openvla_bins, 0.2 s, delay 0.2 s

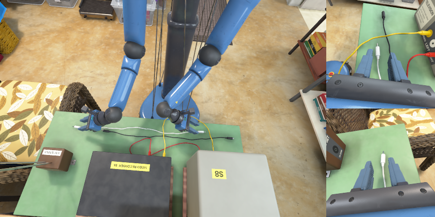R -412 84 857, -85 25 47, -1 -89 46, 36. L 171 105 879, 74 44 50, -20 86 -46, 36. Base. Camera 872, 5 -46 -89

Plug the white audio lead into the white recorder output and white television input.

128 128 128 128 128 128 97 128 128 128 128 128 128 97 128 128 128
